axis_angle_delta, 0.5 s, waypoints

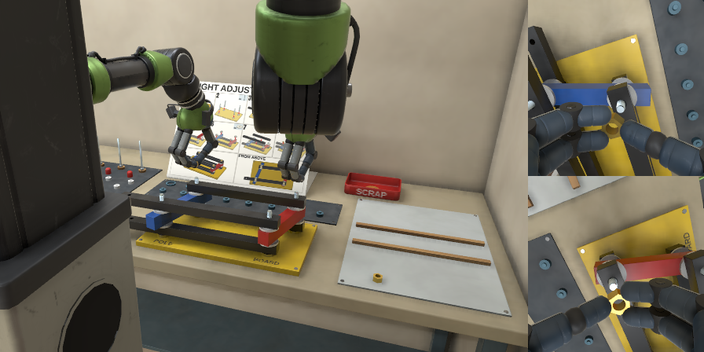R 545 -132 136, -7 1 -100, -96 27 7, 8, tips 0 -12 129, 12 12 131, -12 12 131. L 547 113 136, -7 3 -100, 92 -39 -8, 7, tips 0 12 129, 12 -12 131, -12 -13 131. Base. Camera -316 -300 496, 89 25 -38, 28 -96 2

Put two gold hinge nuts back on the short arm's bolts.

right position: 0.1 0.2 -0.2; rotation: 0.60 -0.31 0.74 0.2; gripper: 0.0; thumb: 0.0 0.3 -0.2; index: 0.0 -0.5 -0.2; middle: 0.0 -0.5 -0.2
left position: 0.1 -0.4 -0.2; rotation: -0.82 -0.47 0.32 0.3; gripper: 0.0; thumb: 0.0 -0.3 -0.1; index: 0.0 0.5 -0.3; middle: 0.0 0.5 -0.2
base: 0.0 0.0 0.0
